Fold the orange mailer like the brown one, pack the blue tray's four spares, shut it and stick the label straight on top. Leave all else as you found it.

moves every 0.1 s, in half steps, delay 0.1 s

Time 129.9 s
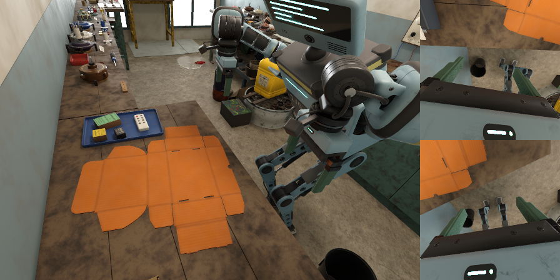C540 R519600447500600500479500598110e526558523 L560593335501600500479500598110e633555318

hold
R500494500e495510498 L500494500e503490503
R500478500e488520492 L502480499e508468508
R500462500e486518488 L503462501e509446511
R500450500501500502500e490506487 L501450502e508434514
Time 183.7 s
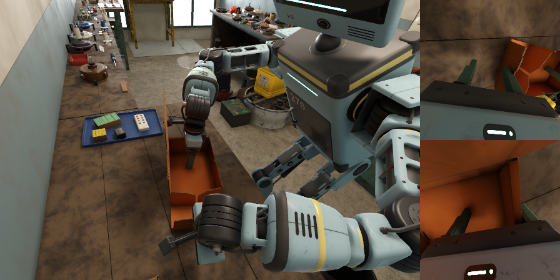C540 R489645392486599499483498599090e507584468 L502636318483593534484464592058e588583292

L478460581519490525500
L479466585518490523500
L480482587512492519500
L481498584504492516500
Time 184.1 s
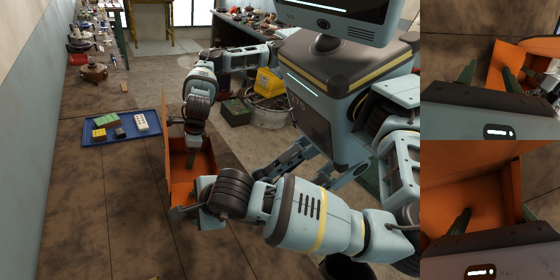C540 R489645392486599499483498599090e507584468 L497628336465583543485450586058e590584291

L488512568488494512500
L493518544469494509500e472482512
L495518524454494509500
L498518510447494507500
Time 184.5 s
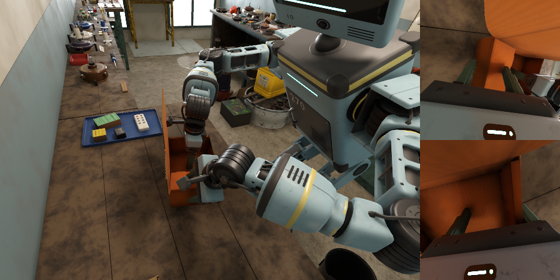C540 R489645392486599499483498599090e507584468 L495630348456585529485461591058e584582294

L499518503444496506500
L497518499446496510497
L498518494463496516497
L500520489484498520493
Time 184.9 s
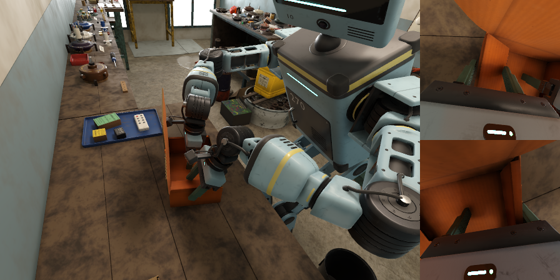C540 R489645392486599499483499599090e507584468 L495634350450586494484497599055e577580298

L503524486493500518500
L502526484494502516488
L500516480495500513500
L501506478495500509477
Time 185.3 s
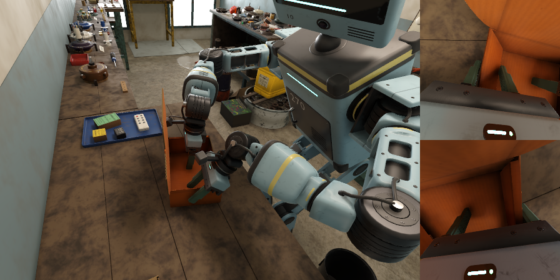C540 R489645392486599499483499599090e507584468 L495638347439578489484501599037e581584296

L501502478
L502500484497500499490
L501500491497498497492e496492502
L500500494496498500492e494490502
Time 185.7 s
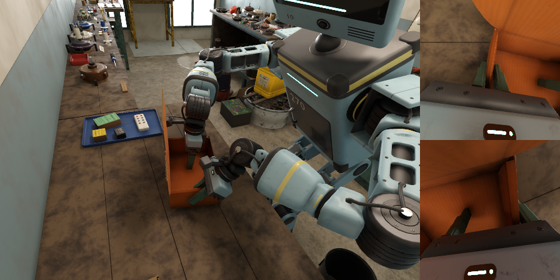C540 R489645391486599499483499599090e507584468 L496638344436576489484501599016e583585295

L498500496496498500493e494494502
L498500496496498500494
L497500499496498500495
L497500499496498500495
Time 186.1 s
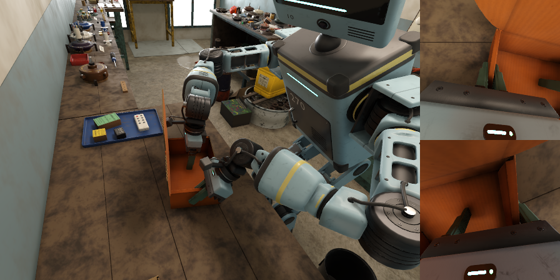C540 R489645391486599499483499599090e507584468 L496638343437576489484501599009e583583294

hold
hold
L497514499491498499509
L497528499486500502500
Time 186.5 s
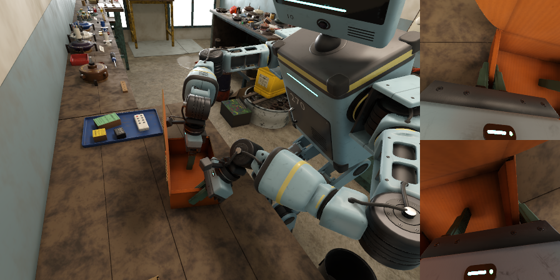C540 R489645391486599499483499599090e507584468 L496638343437576489484501599008e583584294

L499538498483498501509
L500544500488498497509
L501546502490498496500
L500542500493498499510
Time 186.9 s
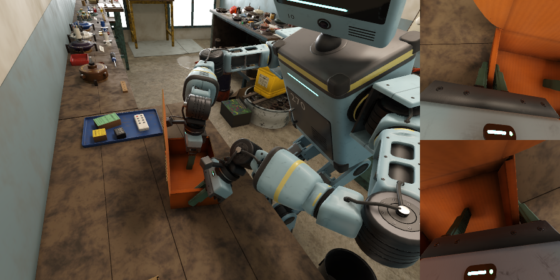C540 R489645391485599499484499599090e507584468 L496640343436575484484508598013e582585296

L499538503493498499500
L499534503492498501500
L497534503
hold
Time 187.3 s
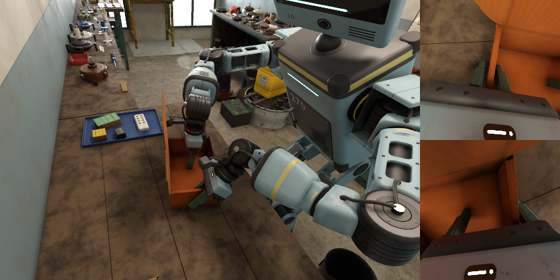C540 R489645391486599499484499599090e507584468 L496641343438576482485511598023e581584296

hold
L496512502497498503509
R497500503 L497486499501498502513
R498460510 L500448500512496503500e513476490
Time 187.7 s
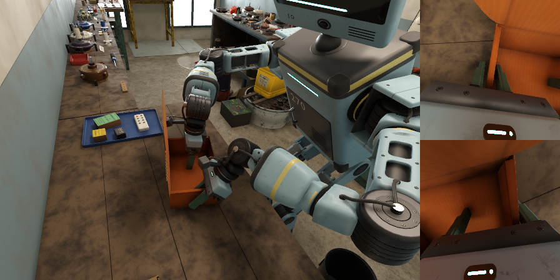C540 R489645391486599499484499599090e507584468 L497641343439578483485511598025e580584296

R496414517 L505416502520496500500e525460481
R499386522 L515408505517502489500e513448490
R500394537500498500500 L520420502507510475494
R504428570500492500500e491458571 L524442501500520474500
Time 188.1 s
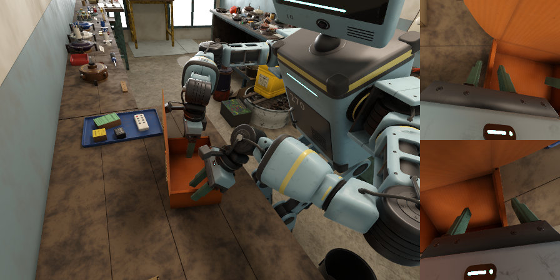C540 R489627395486599500483498599090e505574473 L499624343444583492486500599036e584574294

R505464604500486500489e492478610 L527464502495530478500
R496490619499484498500e498496620 L531478502492538482500
R480502621499482498500e507508621 L536484502492544482500
R462508620499480498500e516510615 L538484502491546484500
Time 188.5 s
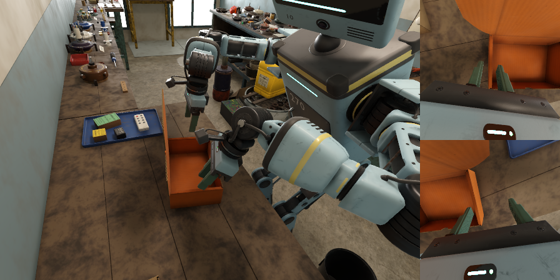C540 R488619417486599498473498596079e505571498 L505616344457590500510505599030e587569292

R451514616501482497500e522510604 L539490501490548482500
R436514605499484498500e524510583 L539486501490548482500
R421518596500486500500e522510567 L539488501492548482500
R412522589500488500500e518510547 L539488501492550482500
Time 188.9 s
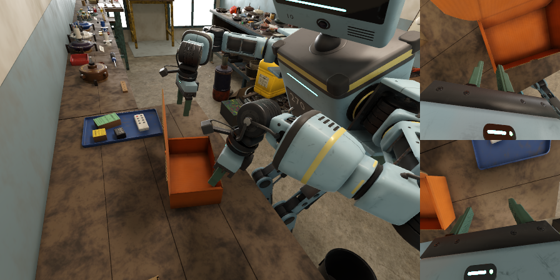C540 R478621438487599496462499593079e509573514 L512614344468595506541508591030e589567291

R406524585500490500500e514512533 L540490498490550482500
R402518582498490501500 L539482499491550484500
R405524583500490500500 L540490498490548482500
R403522584500490500500 L540486498490548482500
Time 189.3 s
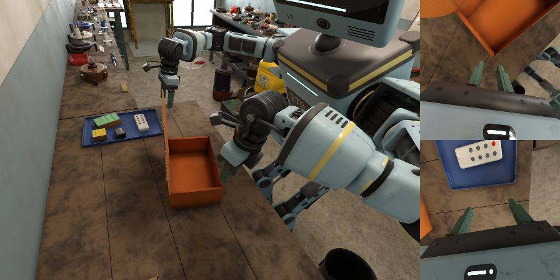C540 R459626457488599494454500589079e512575522 L521611344484598509572506569030e590565291

R411522577500490500500 L538486497491546484500
R444514547501492502500 L523492499495528489500
R478504516 L508498499498510496500
R497500499501500502500
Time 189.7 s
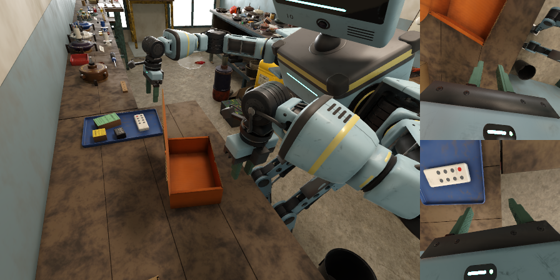C540 R441630473489599493448500586079e511578520 L528608343497600506590500544030e589564291

hold
B501500501
B509499505
B523498513
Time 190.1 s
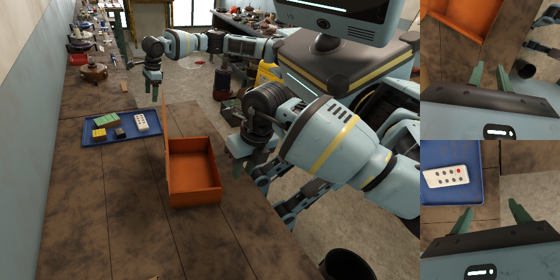C540 R441630472488599493448500586079e509578519 L528608343496600506590500544030e589564291

B539497523
L490504498 B550497529
B555496532
B553496531
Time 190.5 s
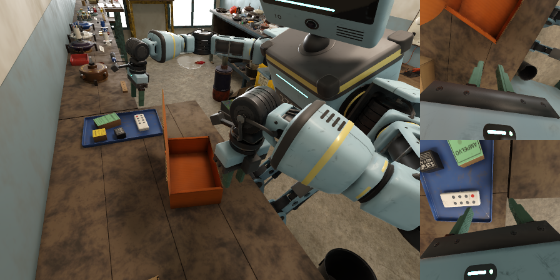C540 R422630455489599492443500582079e484578505 L517608332496600506586500550030e581564284

B545497527
B531498518
B515499508
hold
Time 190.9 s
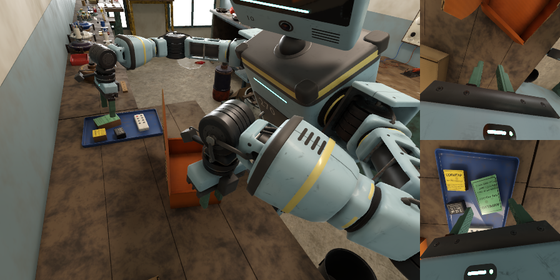C540 R403631436490599492437500578079e466578494 L507609321496600506583500556030e576564279

hold
hold
hold
hold
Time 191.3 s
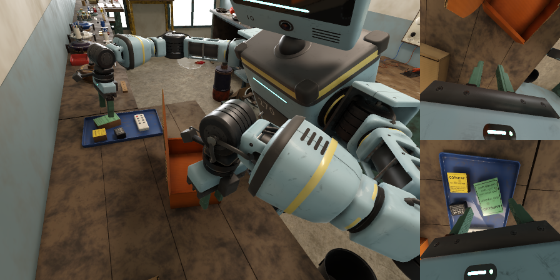C540 R404630437489599492437500578079e467578494 L508608321496600506583500556030e576564279

hold
hold
R494526496
R488552492500498500500
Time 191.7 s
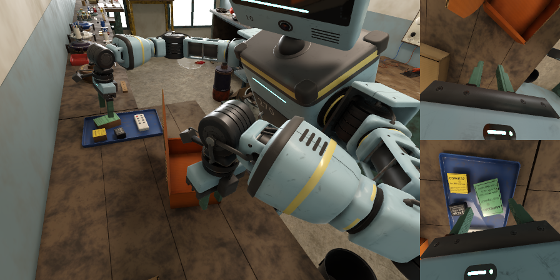C540 R404630437489599491437500578079e466578493 L508608321496600506583500556030e576564279

R491560493
R497548497
R500534500
R500524500
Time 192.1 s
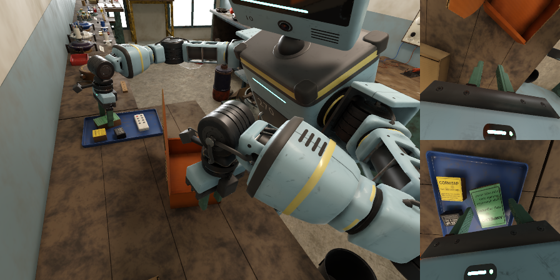C540 R402642436490599492436500577079e466583491 L508608321496600506583500556030e576564279

hold
R499504498
hold
R500500500500500500497
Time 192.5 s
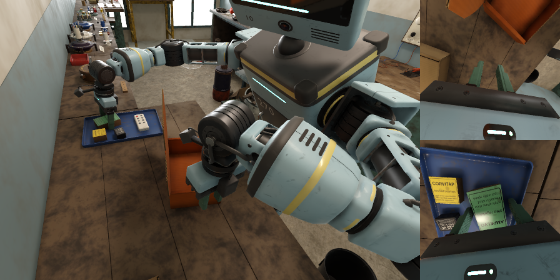C540 R402644436489599492436500577079e466584491 L508608321496600506583500556030e576564279

hold
R500500500500500500497
hold
R500500500500500500497
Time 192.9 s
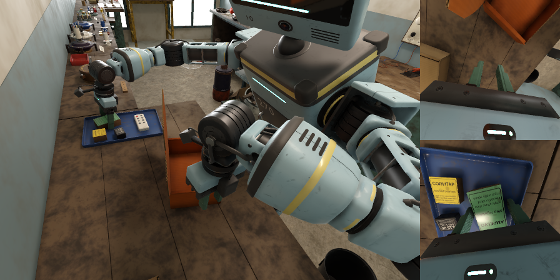C540 R402644436489599492436500577073e466584491 L508608321496600506583500556030e576564279

hold
R500500500500500500497
hold
R500500500500500500497
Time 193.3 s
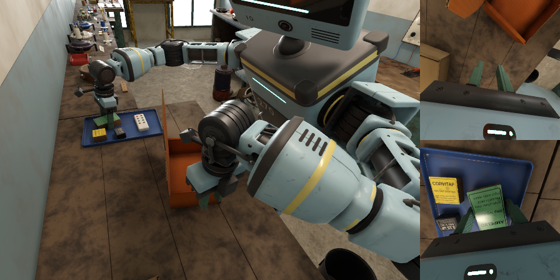C540 R402644436489599492436500577067e466584491 L508608321496600506583500556030e576564279

hold
R500500500500500500497
hold
R500500500500500500497
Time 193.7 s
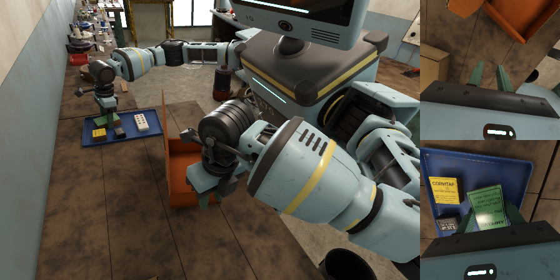C540 R402644436489599492436500577061e466584491 L508608321496600506583500556030e576564279

hold
R500500500500500500497
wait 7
R503498501
hold
hold
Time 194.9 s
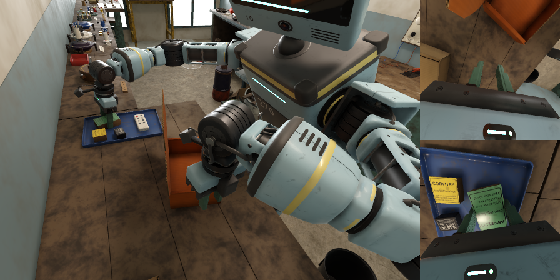C540 R402644436489599492436500577057e466584491 L508608321496600506583500556030e576564279

hold
R514454498
R534414499500504500500e504458531
R569422499498508501500
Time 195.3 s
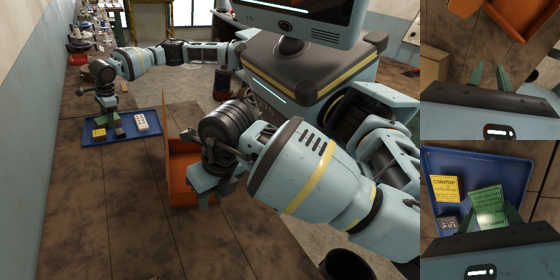C540 R404638435489599491436500577057e467580495 L508608321496600506583500556030e576564279

R601462499500510500500
R620482497502512499500
R633484496501514497500
R639486496499516498500e523492549
